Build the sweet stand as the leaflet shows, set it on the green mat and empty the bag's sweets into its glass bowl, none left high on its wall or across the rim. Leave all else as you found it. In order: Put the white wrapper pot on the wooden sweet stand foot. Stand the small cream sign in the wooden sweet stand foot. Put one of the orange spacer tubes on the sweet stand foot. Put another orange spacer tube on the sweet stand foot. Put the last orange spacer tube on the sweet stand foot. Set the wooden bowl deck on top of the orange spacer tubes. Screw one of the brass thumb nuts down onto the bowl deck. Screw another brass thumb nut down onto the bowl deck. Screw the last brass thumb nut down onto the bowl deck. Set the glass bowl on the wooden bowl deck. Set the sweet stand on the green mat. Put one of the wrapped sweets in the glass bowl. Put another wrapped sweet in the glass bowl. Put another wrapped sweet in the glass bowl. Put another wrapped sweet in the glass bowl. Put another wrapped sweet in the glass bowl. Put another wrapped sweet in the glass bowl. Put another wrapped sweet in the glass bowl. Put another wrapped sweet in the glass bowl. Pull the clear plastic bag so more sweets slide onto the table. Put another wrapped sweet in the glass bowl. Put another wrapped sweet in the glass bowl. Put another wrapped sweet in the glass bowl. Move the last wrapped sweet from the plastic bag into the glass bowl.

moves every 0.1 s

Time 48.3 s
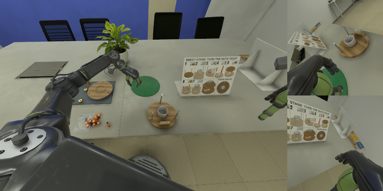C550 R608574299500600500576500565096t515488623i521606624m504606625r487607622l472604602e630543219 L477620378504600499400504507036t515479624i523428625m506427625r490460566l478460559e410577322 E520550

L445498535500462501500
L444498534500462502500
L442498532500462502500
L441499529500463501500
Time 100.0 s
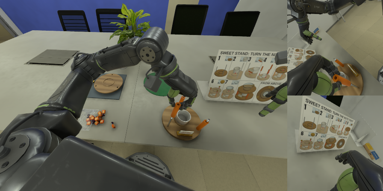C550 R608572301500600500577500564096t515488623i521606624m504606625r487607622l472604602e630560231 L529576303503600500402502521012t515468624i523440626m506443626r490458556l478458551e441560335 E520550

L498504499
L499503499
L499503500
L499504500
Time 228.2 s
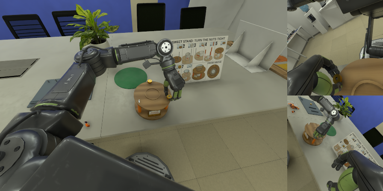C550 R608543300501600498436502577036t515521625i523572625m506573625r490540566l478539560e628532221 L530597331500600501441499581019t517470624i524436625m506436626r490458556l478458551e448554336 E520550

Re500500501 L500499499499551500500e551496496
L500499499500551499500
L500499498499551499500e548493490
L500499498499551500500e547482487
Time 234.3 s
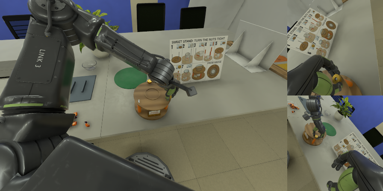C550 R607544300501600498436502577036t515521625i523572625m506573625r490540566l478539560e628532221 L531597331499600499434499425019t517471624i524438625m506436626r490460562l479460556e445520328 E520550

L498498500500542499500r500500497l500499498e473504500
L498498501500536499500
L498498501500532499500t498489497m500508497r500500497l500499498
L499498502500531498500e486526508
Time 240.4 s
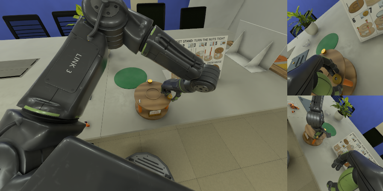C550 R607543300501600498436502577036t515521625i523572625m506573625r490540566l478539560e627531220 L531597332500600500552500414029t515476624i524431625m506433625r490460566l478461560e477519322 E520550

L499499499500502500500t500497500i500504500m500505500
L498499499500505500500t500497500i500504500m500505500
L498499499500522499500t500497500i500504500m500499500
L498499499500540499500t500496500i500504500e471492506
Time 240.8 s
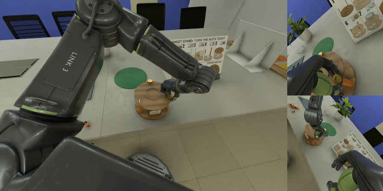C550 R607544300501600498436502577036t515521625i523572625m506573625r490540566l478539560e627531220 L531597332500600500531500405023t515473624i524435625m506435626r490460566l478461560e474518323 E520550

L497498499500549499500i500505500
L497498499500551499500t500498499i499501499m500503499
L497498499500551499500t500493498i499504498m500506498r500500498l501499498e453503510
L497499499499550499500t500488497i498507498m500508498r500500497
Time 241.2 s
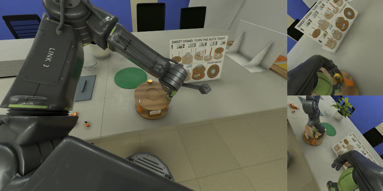C550 R607543300501600498436502577036t515521625i523572625m506573625r490540566l478539560e627532220 L531597331499600500458500409021t516471624i524434625m506436625r490460565l479461559e456518326 E520550

L498499499499550499500t500488497i499509498l501499497e454510506
L498499499500548499500r500500497
L498499499500542499500i498510497m500506498r500500497l500500498e473503500
L498499499499536499500r500500497l500500498
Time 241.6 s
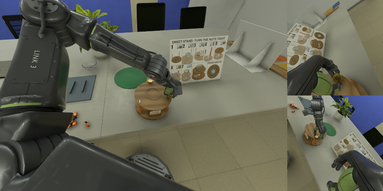C550 R607544300501600498436502577036t515521625i523572625m506573625r490540566l478539560e628532220 L531597331499600500411499455019t516470624i524435626m506436625r490460561l479460556e440521328 E520550

L498499499499531499500t499490497i498510497r500500497l500500498
L498498500499530499500r500500497l500499498e486523507
L499498500499531499500e487540512
L499498500499532499500r500499498l500499498e491551514
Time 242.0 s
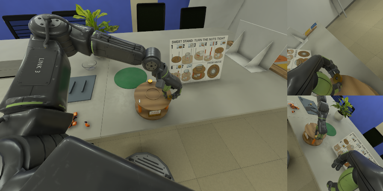C550 R607543300501600498436502577036t515521625i523572625m506573625r490540566l478539560e627531220 L531597331499600500400499493019t516470624i524435626m506437625r490460559l479459554e434530331 E520550

L499498500499535499500t499491498i499508498m500505498l500499498e499557513
L499498500500541499500t499494498i499507498m500504498r500499498e510553510
L499498501500547499500t499491498i499508498r499499499l500499498
L499499500500550499500t499490497i499509497m500506498
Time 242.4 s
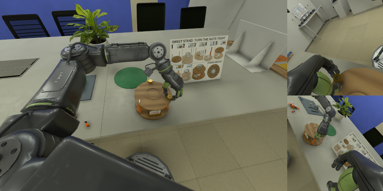C550 R608543300501600498436502577036t515521625i523572625m506573625r490540566l478539560e627531220 L531597331499600500414499550020t516470624i524434626m506436625r490459557l478458552e439550335 E520550

L499499500500550499500r499498499
L499499500500551500500t499492498m500506498
L500499500500551500500t500494498i498507498m500505498e552497497
L500499501500551500500
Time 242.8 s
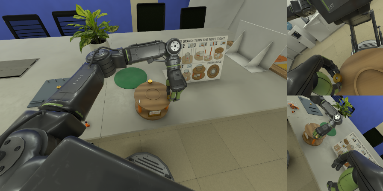C550 R607544300501600498436502577036t515521625i523572625m506573625r490540566l478539560e627532220 L531598331500600500480500598020t515470624i524435625m506436625r490457556l478458551e458555335 E520550

L500499501500551499500t500492498i498508498e550492489
L500500500500551500500t500490498m500506498e547484486
L500499500501543500500t499489497i499509498e538476486
L499498500501524500500
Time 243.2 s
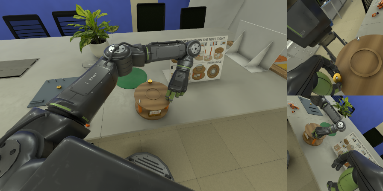C550 R607543300501600498436502577036t515521625i523572625m506573625r490540566l478539560e627531220 L532597332500600499545501589019t516470624i524435626m506437625r490457556l478458551e476548331 E520550

Lt499490497i499510497
hold
hold
Lt500494498i499505498m500504498
L499499501501499500500t500499500i500501500m500501500
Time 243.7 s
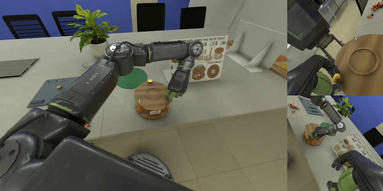C550 R607543300501600498436502577036t515521625i523572625m506573625r490540566l478539560e627531220 L531597331500600499547501588019t515470624i524435625m506436625r490457556l478458551e478547330 E520550

L499499501501498500500t500502500i500498500m500498500
L499499500501494500500t500504500i500496500m500496500
L499499500501477500500t500508500i499492500m500492500r500501501l500501501
L498499500500459501500m500491499r500501502e468499510
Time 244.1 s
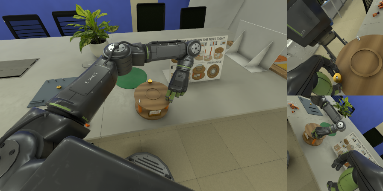C550 R607543300501600498436502577036t515521625i523572625m506573625r490540566l478539560e627531220 L532597332500600500533500594028t515474624i524430626m506432626r490457556l478458551e474548331 E520550

L497499500500451501500i499496500m500495500r500502506l501502505
L497498499500449500500r500501504l501501503
L498499499500448500500i500501499r501502504l501502506e450495507
L498499499500448500500i500501500r500502503
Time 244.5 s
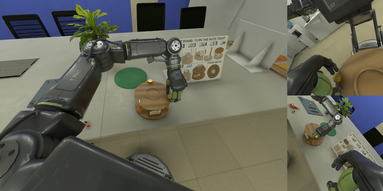C550 R607543300501600498436502577036t515521625i523572625m506573625r490540566l478539560e627531220 L531597332499600500460499592037t515478624i524427625m506427625r490459561l479460555e455546335 E520550

L499499499500449500500r500501503l500501504e455485499
L499498499500449500500
L498498499500452500500r500500502
L498499498501456500500r500500502e479466490
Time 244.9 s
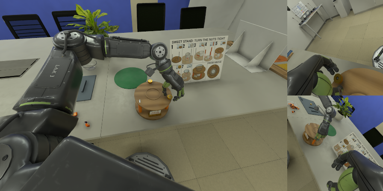C550 R608543300501600498436502577036t515521625i523572625m506573625r490540566l478539560e628532220 L531597332498600500409499541037t515479624i524427626m506427626r490461564l478461559e439538334 E520550

L499499498501462499500e492458487
L499499498500468499500r500499501e503454484
L499500499500471500500
L498499500500472500500
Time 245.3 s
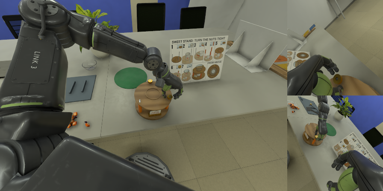C550 R608543300501600498436502577036t515521625i523572625m506573625r490540566l478539560e628531220 L532597331499600500400499491037t515479624i524427626m506427626r490460566l478461559e439519327 E520550

L498499499500473500500e520462480
L498499498500474501500e514480489
L499499499500474501500e506500501
L500499500500473500500e502513509
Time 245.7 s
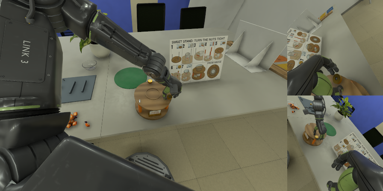C550 R607543300501600498436502577036t515521625i523572625m506573625r490540566l478539560e627531221 L531597331499600500411499454037t515479624i524427626m506427626r490460566l478461559e445510323 E520550

L500499500500465500500e511512508
L499499499501455500500
L500499498501450500500
L501499498501449500500e542508501
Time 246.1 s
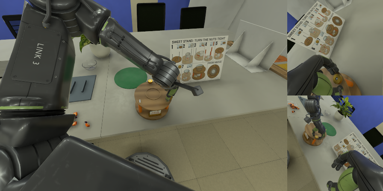C550 R608543300501600498436502577036t515521625i523572625m506573625r490540566l478539560e628531220 L532597331500600500453500411037t515479624i524427626m506427626r490460566l478461559e454512324 E520550

L500499499500449501500e541518504
L498500500500448501500
L498500499500449501500
L499500498500451501500
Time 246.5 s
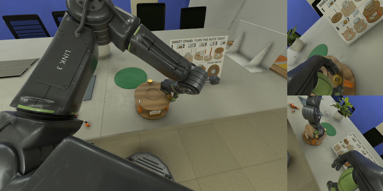C550 R607544300501600498436502577036t515521625i523572625m506573625r490540566l478539560e627531220 L531597332500600500527500404037t515479624i524427626m506427626r490460566l478461559e471518323 E520550

L499500498499468501500e526506493
L499500498499487501500
hold
hold
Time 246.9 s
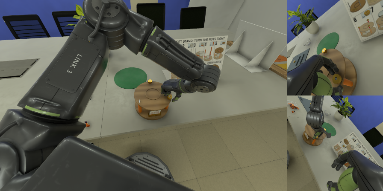C550 R607544300501600498436502577036t515521625i523572625m506573625r490540566l478539560e627531221 L531597331500600500554500416037t515479624i524427626m506427626r490460566l478461559e477519322 E520550

L499499500500501500500t500497501i500506500m501505500
L500499500500502500500
L500499499500502500500t500496501i500506500m500505500
L499499499500502500500t500495500i500506500m500506500
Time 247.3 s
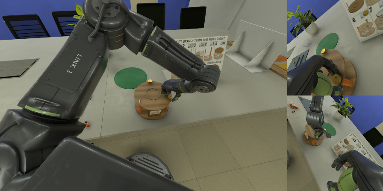C550 R607544300501600498436502577036t515521625i523572625m506573625r490540566l478539560e627531220 L532597331499600500552500415029t515476625i524433626m507432626r490460566l478461559e477519322 E520550

L498499499500502500500t500494500i500506500m500506500
L498499500500505499500t500494500i500506500m500506500
L498499499500522499500t500495499i500501499m500500499
L498499499500540499500i499504499m500503499
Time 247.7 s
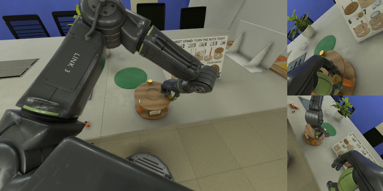C550 R607544300501600498436502577036t515521625i523572625m506573625r490540566l478539560e627531220 L531597332500600500545500411021t515472625i524437626m506436626r490460566l478461559e474519323 E520550

L498499499500549499500t500490497i499506498m500505498r500499498l501499498e462494509
L497498499500550499500t500486495i499510497m500508497r500500497
L497498499500551499500l501499497
L497498499500551499500r500500497e451508508
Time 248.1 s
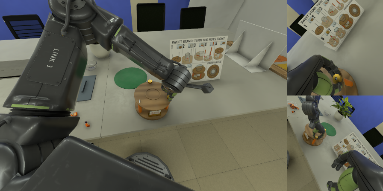C550 R607544300501600498436502577036t515521625i523572625m506573625r490540566l478539560e627532220 L531597331499600500466500406019t516471624i525437626m507436625r490460564l479460557e455519327 E520550

L497498499500550499500r500500497l500500498
L497498500500548499500l500500498e462508502
L497498501499542499500r500500497l500500498e473502499
L497498501499536499500
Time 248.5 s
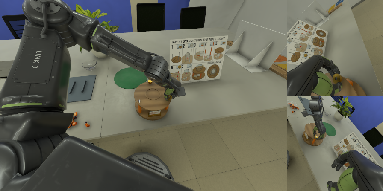C550 R607543300501600498436502577036t515521625i523572625m506573625r490540566l478539560e627531220 L531597331499600500414499449019t516470624i525437626m507436625r490460560l479460554e440521328 E520550

L498498501500532499500r500499497l500499498
L499497502500531499500e487525508
L499497502499531499500e487540512
L498497502499531499500r500499498l500499498e492545512
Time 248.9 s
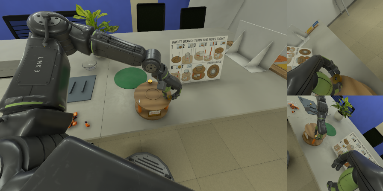C550 R607544300501600498436502577036t515521625i523572625m506573625r490540566l478539560e627532220 L531597331499600500400499495019t516470624i525437626m507436625r490459558l478459552e434531331 E520550

L498497501499534499500
L499498501499538499500
L499498501499542500500r499499499
L499498500499546500500e532522506
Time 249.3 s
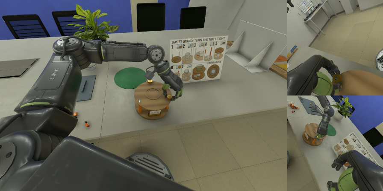C550 R607543300501600498436502577036t515521625i523572625m506573625r490540566l478539560e627532220 L531598331499600501412499548019t516470624i525437626m507436625r490458556l478458551e438546335 E520550

L499498500499549499500
L500498500499550499500e546510501
L500498500499551499500
L500498499500552500500
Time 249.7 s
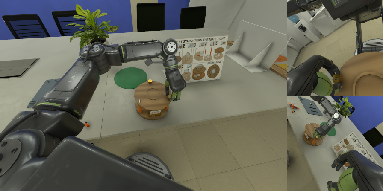C550 R607543300501600498436502577036t515521625i523572625m506573625r490540566l478539560e627531220 L531598331500600500467500595019t516470624i525437626m507436625r490458556l478458551e456551335 E520550

L501498499500551500500e553499490
Re501503502 L501498499500551500500
L501498499500546499500e541485486
L501498499500528500500
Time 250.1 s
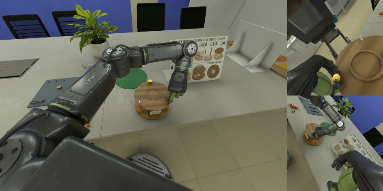C550 R607544300501600498436502577036t515521625i523572625m506573625r490540566l478539560e628532220 L531598331500600499539501592019t516471624i525437626m507436625r490458556l478458551e475549331 E520550

hold
L499498499501501500500
hold
hold
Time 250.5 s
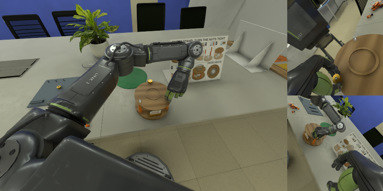C550 R607543300501600498436502577036t515521625i523572625m506573625r490540566l478539560e628532221 L531597331500600500546501589019t516471624i525437626m507436625r490458556l478458551e477548330 E520550

L500498499
Lt499488497r500499500
Lt499494499i499504499m500503499
L500498499500499500500t500501500i500499500m500499500r500501500
L500498499500498500500t500502500i500498500m500497500r500501500
L499498500500498500500t500504500i500496500m500496500
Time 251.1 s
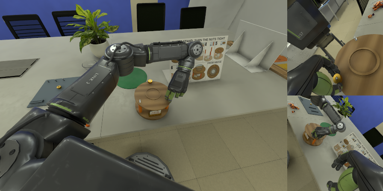C550 R607543300501600498436502577036t515521625i523572625m506573625r490540566l478539560e628532221 L532597331499600500545501589023t517473624i525435626m507434625r490458556l478458551e478548330 E520550

L499499500500485500500t499508500i500491500m500492500r500501502l500501502
L499499500501466500500t499506500i499491499r500501503l500501503e475501509
L498499500501453500500i499494500r500501507l501502506
L498498501500449500500i499499500r500501506l500501504e454499511
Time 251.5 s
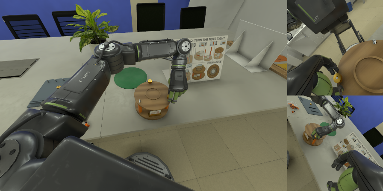C550 R607543300501600498436502577036t515521625i523572625m506573625r490540566l478539560e627532221 L532597332499600501495499600037t516479624i524426625m507427625r490460561l478460555e468548333 E520550

L498499500499449500500
L498499499500449500500t499500500r500500502l500500502e453492505
L499499499500449500500r500500502
L499498500500448500500r500500502e456482497
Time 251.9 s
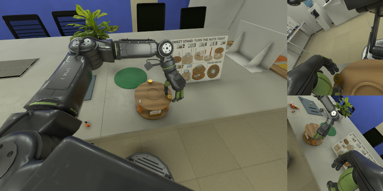C550 R607544300501600498436502577036t515521625i523572625m506573625r490540566l478539560e628532221 L532597332499600500435499576037t515479624i524427626m507427625r490460564l478460558e448545335 E520550

L498499499500450500500r500500502l501500501
L498499499501453500500l501500501
L499499498501458499500e488458488
L499499499500464499500l500501501e499452485
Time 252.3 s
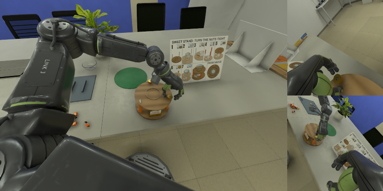C550 R608543300501600498436502577036t515521625i523572625m506573625r490540566l478539560e628532221 L532597332499600500400499510037t515479624i524427626m507427625r490460566l479460559e437532332 E520550

L498499499500470500500
L498499499500472500500
L498499499500473500500e518462482
L498499498500473501500e514480490
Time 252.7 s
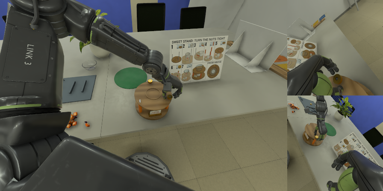C550 R608543300501600498436502577036t515521625i523572625m506573625r490540566l478539560e628532221 L532597332499600500405499470037t515479624i524427626m507427625r490460566l478461559e442514324 E520550

L499499498500474501500e507500501
L500499500500474500500e503513508
L500499501500466499500e510514508
L499499500500456500500
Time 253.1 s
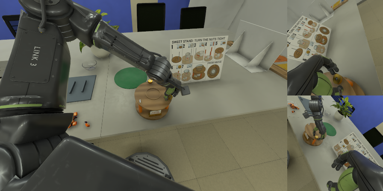C550 R608543300501600498436502577036t515521625i523572625m506573625r490540566l478539560e628532221 L532597332499600499423499437037t515479624i524427626m507427625r490460566l478461559e445516326 E520550

L500499498501450501500
L501499498501449501500e546499496
L500499499501449501500
L499500499500449501500
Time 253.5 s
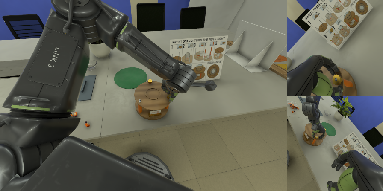C550 R607543300501600498436502577036t515521625i523572625m506573625r490540566l478539560e627532221 L532597332500600500495500400037t515479624i524427626m507427625r490460566l478461559e462516325 E520550

L498500499500449501500
L498500499500449501500
L499500498500464501500
L500499498500484501500
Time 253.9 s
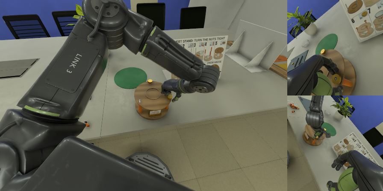C550 R607543300501600498436502577036t515521625i523572625m506573625r490540566l478539560e627532221 L532597332500600500553500415037t515479624i524427626m507427625r490460566l478461559e477519322 E520550

L499499499
hold
hold
hold
L499499499500501500500t500496500i500506500m499505500
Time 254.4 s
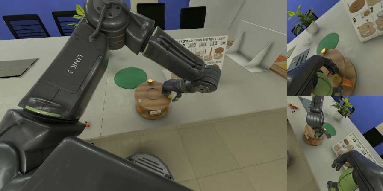C550 R607543300501600498436502577036t515521625i523572625m506573625r490540566l478539560e628532221 L532597332499600500554501416037t515479624i524427626m507427625r490460566l478461559e478520322 E520550

hold
L498499500500502499500t500496500i500506500m500505500
Lt500497500i500506500m500505500
L498499500500502500500t500497500i500506500m500505500
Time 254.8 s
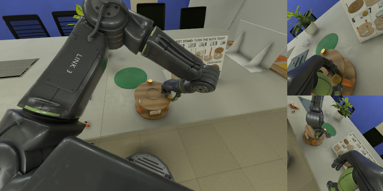C550 R607543300501600498436502577036t515521625i523572625m506573625r490540566l478539560e627532221 L532597332500600500552500414026t515475624i524434626m506433625r490460566l478461559e477519322 E520550

L499499499500506500500t500497500i500506500m500505500
L499499499500522500500t500496500i500501499m500506499
L498499498499540499500t500499500m500500499e472492506
L497499498499549499500t500496499i499505498m500503498r500500499
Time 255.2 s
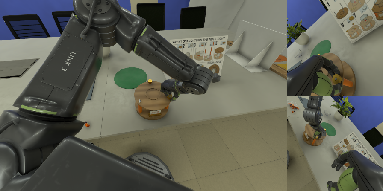C550 R607543300501600498436502577036t515521625i523572625m506573625r490540566l478539560e627532221 L531597332499600500522500402022t515473624i524436625m506436626r490460566l478461559e470518323 E520550

L497498498500550499500t500491498i499509499m500505498r500500497l501499498
L498498499500551499500t500487496i498512497m500508497e453504510
L498499499500551499500m500507498r500500497l501499497
L497499498500549499500t500487497i498512497r500500497e453510507
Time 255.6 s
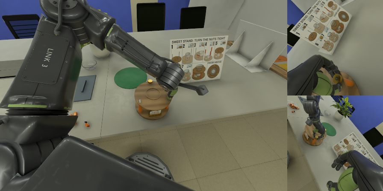C550 R607543300501600498436502577036t515521625i523572625m506573625r490540566l478539560e628532221 L531597331499600500449500414019t516471624i524437626m506437625r490460563l479460557e451519327 E520550

L497499498499547499500i498511497l500500498e461508503
L497498499499542499500r500500497l500500498e473502499
L497499500499535499500l500500498
L498499501500531499500t500488496i498512496r500499497l500499498
